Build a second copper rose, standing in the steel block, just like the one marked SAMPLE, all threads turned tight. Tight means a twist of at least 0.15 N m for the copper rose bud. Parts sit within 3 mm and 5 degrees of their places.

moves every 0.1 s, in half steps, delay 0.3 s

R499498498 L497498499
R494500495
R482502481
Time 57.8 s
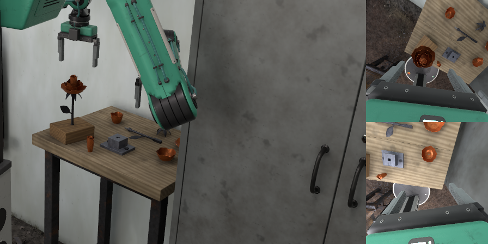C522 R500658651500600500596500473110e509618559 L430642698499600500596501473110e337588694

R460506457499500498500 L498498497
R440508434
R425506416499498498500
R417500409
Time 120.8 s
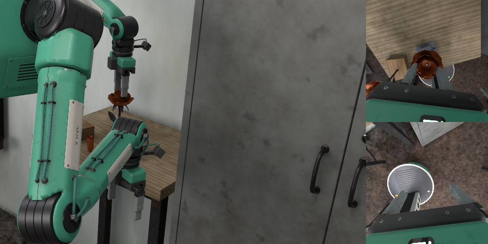C522 R485698569500600500563499422110e454653482 L468659683501600500546499411048e398569734

L497494499
L497486499
L492472496502498499500
L482460488502494499500
L461472476502484499500
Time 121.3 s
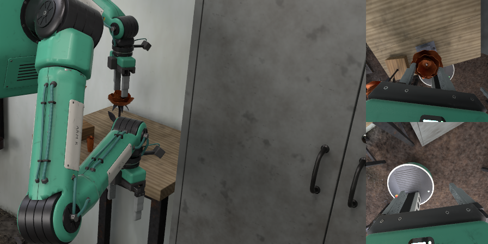C522 R485698569500600500563499422110e454653482 L468659683501600499546499411055e398569734

L439500462503474498500
L430532456505468497500
L437556461507464495487
L447574469505462494500
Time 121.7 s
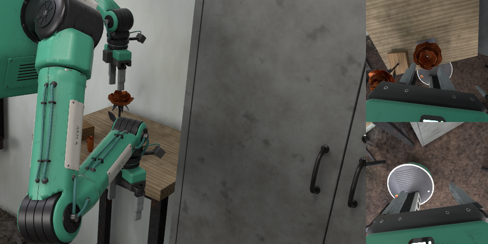C522 R485698569500600500563499422110e454653482 L463653679502600501553500415055e395566734

L457582476505462494500e505560497
L466588482505460494500
L472596488505462494500
L479594495505466497500
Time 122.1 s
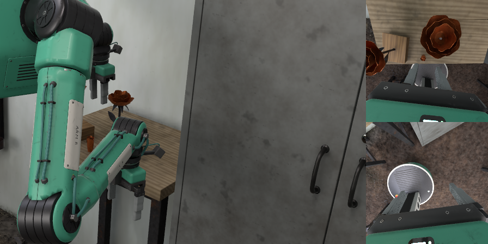C522 R485698569500600500563499422110e454653482 L451666672504600506573501432042e393575735

L488586501505474497500
L497564502502484496500
L499538503501492497500
L499516503
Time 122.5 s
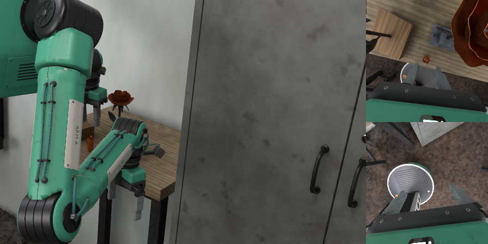C522 R485698569500600500563499422110e454653482 L446685670505599511588501453042e394590733

hold
L499500498
hold
hold
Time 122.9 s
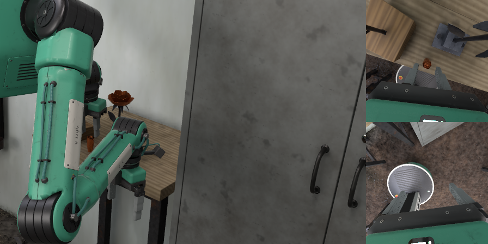C522 R485698569500600500563499422110e454653482 L446693671506599512591500458042e394597732

L499500498503500498500
L499504498508500497500
L499508498509500496500
L500508500509500496500
L499508503509500496500e512506496
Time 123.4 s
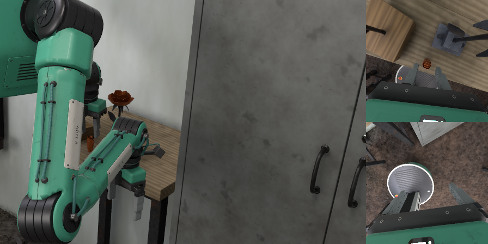C522 R485698569500600500563499422110e454653482 L446693671507599514591500458042e394597731

L501508504508500497500e512504496
L501510504505500497500
L499510503
L498510501
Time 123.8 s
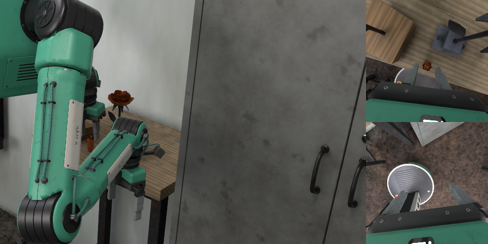C522 R485698569500600500563499422110e454653482 L446695671509598520591500458042e397599730

L500508500
L500510500
L501510502
hold
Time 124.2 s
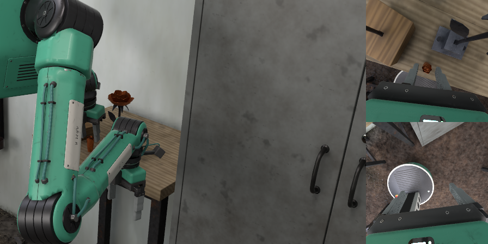C522 R485698569500600500563499422110e454653482 L446698672510597522591500458042e397600730

L498502501
L497500499
hold
hold
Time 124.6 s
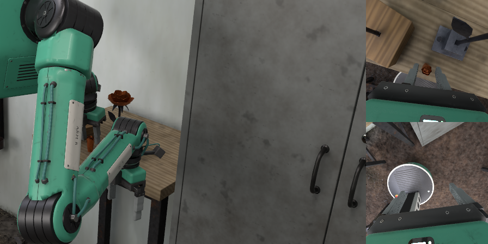C522 R485698569500600500563499422110e454653482 L447699672510597522591500458042e398601729

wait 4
L497500499500500500460
L497500499500500500460
L497498499500500500466
hold
hold
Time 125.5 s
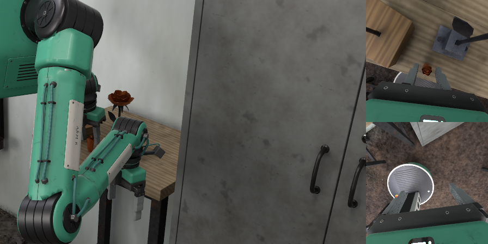C522 R485698569500600500563499422110e454653482 L446700672510597522591500458034e397602729

L499490498
L499478498
L500456500500494500500
L501434502500484500500
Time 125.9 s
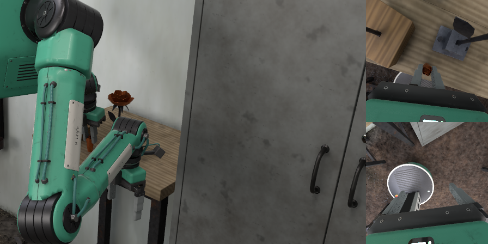C522 R485698569500600500563499422110e454653482 L446699672510597522591500458022e397601729

L501412502500474500500
L502402503500468500500
L504402502500464500500e503456508
L505408504501462502500e509456506
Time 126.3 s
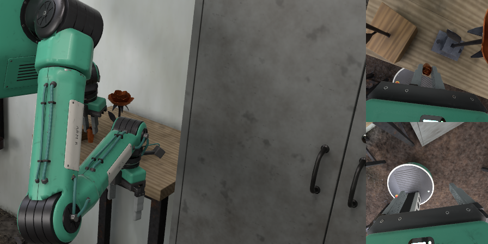C522 R485698569500600500563499422110e454653482 L447689673509597522594500465022e396598731

L509416506501462502500
L509420506500462500500
L509422506500460500500
L510422508500460500500
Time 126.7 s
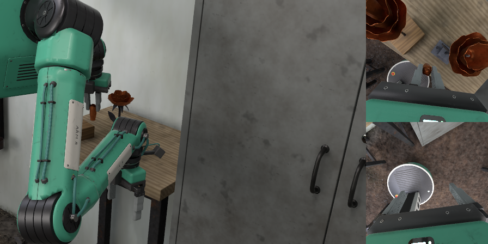C522 R485698569500600500563499422110e454653482 L448669674502597524600500490022e396589733

L516422509500462500500
L520424511500462500500
L526426513500464500500
L534436518502466499500
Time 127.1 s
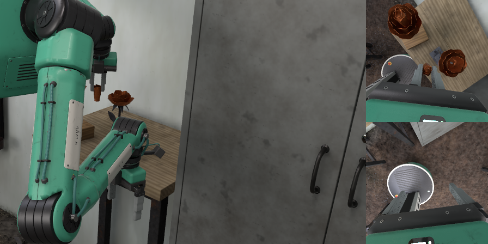C522 R485698569500600500563499422110e454653482 L450653675496597523598500518022e396582734

L542464522502470499500e519476496
Re501502502 L547496526500474500500
L544528525500478500500
L538544520500480500500
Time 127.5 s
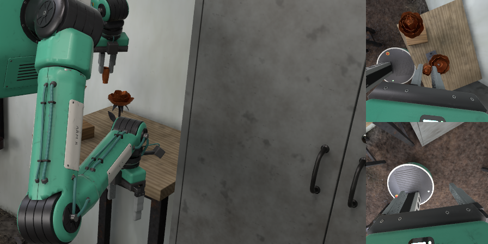C522 R485698569500600500563499422110e454653482 L455640678491597522592500540022e398575734

L526538513500486500500
L516516509502492499500
L505504504
L500500500
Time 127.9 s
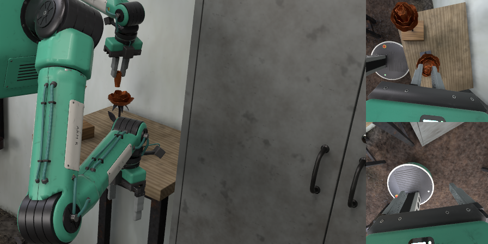C522 R485698569500600500563499422110e454653482 L465644683486597520583500556022e403576732

hold
hold
L498498497
L500500493
L502502492
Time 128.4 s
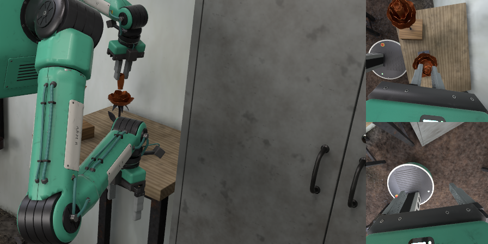C522 R485698569500600500563499422110e454653482 L467646685486597520581500559022e404577732

L502504492
L501508494
L499510496
L499510498
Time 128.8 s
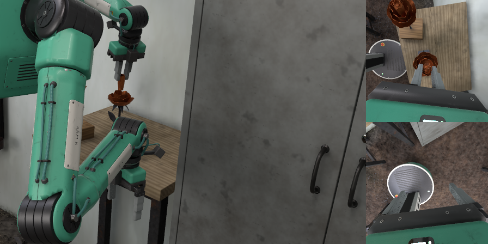C522 R485698569500600500563499422110e454653482 L468647684486597520581500559022e405578731

L499508498
L499510498
L499510498
L497510499
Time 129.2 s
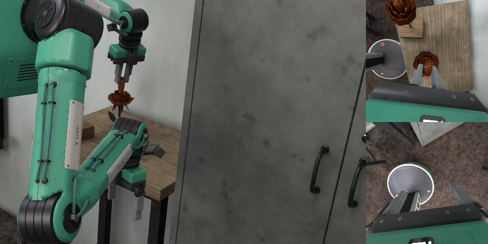C522 R485698569500600500563499422110e454653482 L468649683486597520581500558022e406579731

L497510499
L497510499
L499510498
L499510498
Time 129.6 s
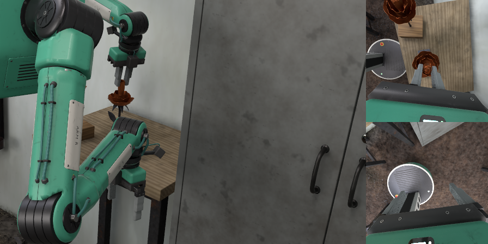C522 R485698569500600500563499422110e454653482 L468652683486597520581500558022e406580731

L499510498
L497510499
L497510499
L497510499
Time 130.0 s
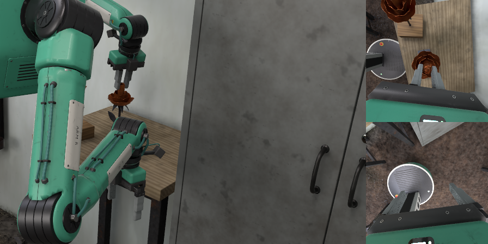C522 R485698569500600500563499422110e454653482 L468654683486597520581500559022e406582731

hold
L499500498
hold
hold
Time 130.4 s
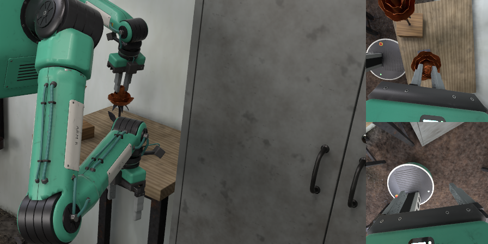C522 R485698569500600500563499422110e454653482 L468656683486597520581500558022e406583730

L499500498499500498516
hold
hold
L497498499
hold
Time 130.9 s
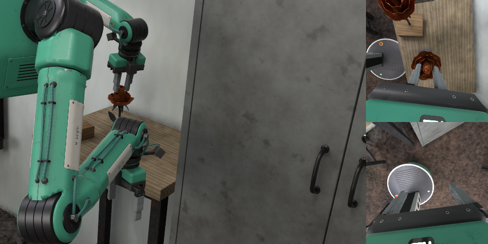C522 R485698569500600500563499422110e454653482 L468657683486597520581500558038e407583730

L497498499495500496500
L498498501489500491500
L498498501480500485500
L499496498476500483500
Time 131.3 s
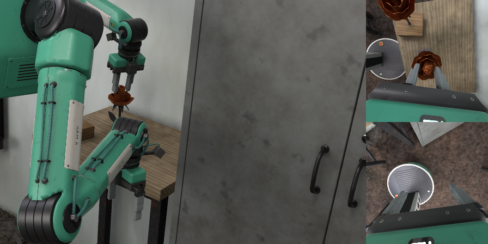C522 R485698569500600500563499422110e454653482 L468657683486597519581500558038e406583730

L497496499478500486500
L499496498485500489500
L500496500493500493500
hold
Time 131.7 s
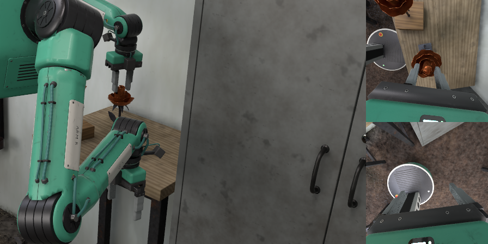C522 R485698569500600500563499422110e454653482 L468656683496600505581500559038e397585733

hold
L499500498500502500462
L499500498500516500500
L499500498500536500500
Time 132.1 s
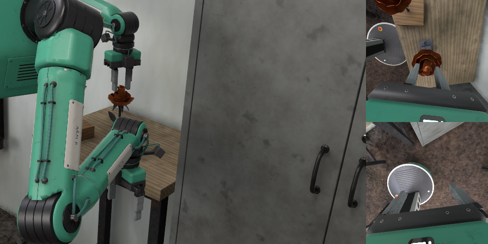C522 R485698569500600500563499422110e454653482 L468656683500600500581500558038e392586734

L499498498500562500500
L499498498500584500500
L499498498500596500500
L498498497500598500500e506482501
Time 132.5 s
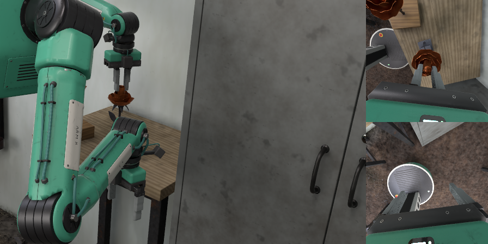C522 R485698569500600500563499422110e454653482 L468656683500600500590500544022e392585734

L496498498502596499500
L497498499502598499500
L497498499500598500500
L499498498501598502500
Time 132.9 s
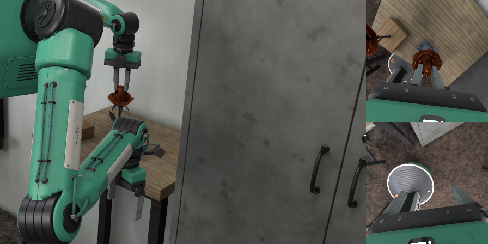C522 R485698569500600500563499422110e454653482 L468656683500600500597500478022e393583734

L499498498503596501500
L499498498502592499500e509482499
L497498499502576499500
L497498499500552500500
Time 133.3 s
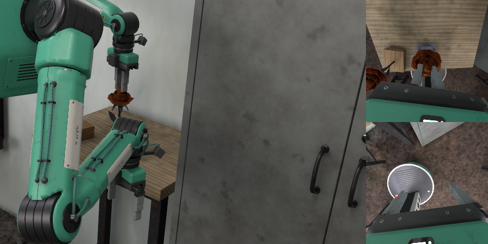C522 R485698569500600500563499422110e454653482 L468656683500600500567500425022e394581735

L500498500500526500500
hold
hold
hold
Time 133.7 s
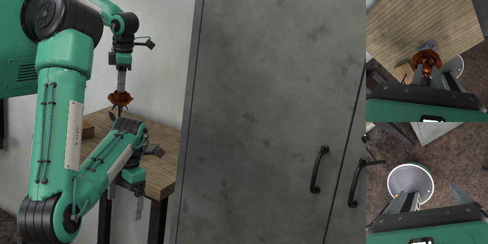C522 R485698569500600500563499422110e454653482 L468656683500600500516500401022e394578735

L497498499502484499516
L497498499502464499500
L499498498500432500500
L499498498500404500500
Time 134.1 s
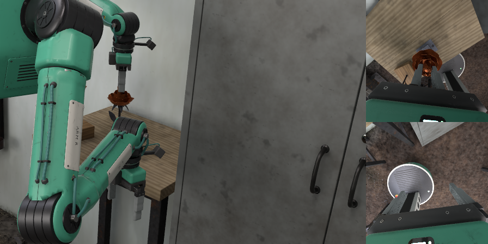C522 R485698569500600500563499422110e454653482 L468656683500600500516500401022e394578735

L499498498500388500500
L497498499500388500500
L497498499499388498500e497508499
L497500499499386498500
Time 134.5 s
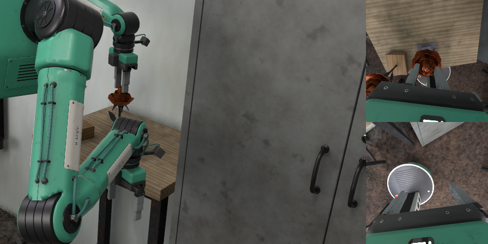C522 R485698569500600500563499422110e454653482 L468656683500600500557500418038e394580734

L499498498499388498500
L499498498498386501500
L499498498498386501500
L499500498500388500500
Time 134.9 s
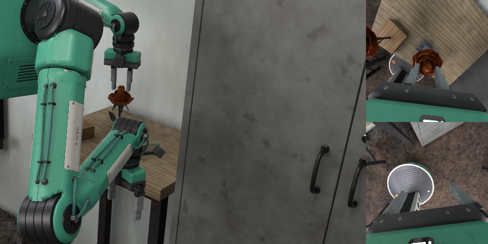C522 R485698569500600500563499422110e454654482 L468656683500600500600500494038e393582735

L497500499500388500500e494514499
L499498498499388498500
L499498498500386500500
L499498498500388500500e499514498
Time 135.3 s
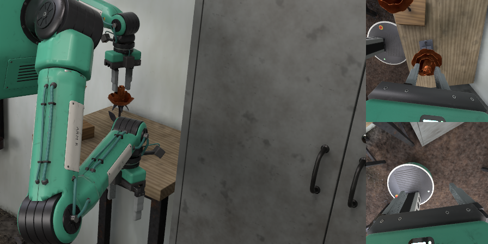C522 R485698569500600500563499422110e454654482 L468656683500600500573500568038e392586734

L499498498500388500500
L499498498500388500500
L496498498500386500500
L496500498500386500500e498516497
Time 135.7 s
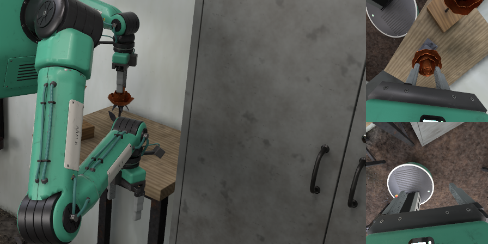C522 R485698569500600500563499422110e454653482 L468656683500600500501500600038e392589734

L499500498500386500500
L500498500500386500500
L499498498500388500500
L499498498500394500500e496516498
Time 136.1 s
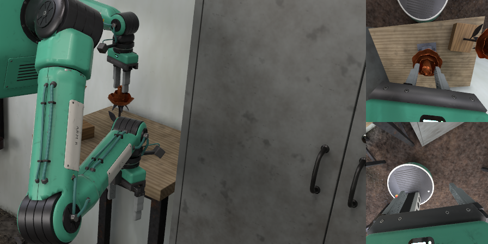C522 R485698569500600500563499422110e454653482 L468656683500600500428500569038e391593733

L497500499500418500500
L497498499500446500500
L499498498500472500500
hold
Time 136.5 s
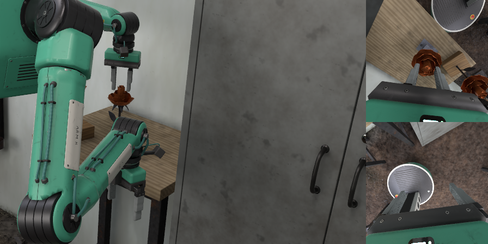C522 R485698569500600500563499422110e454653482 L468656683500600500400500499038e390597732

hold
hold
L497500499500516500462
L497500499500536500500
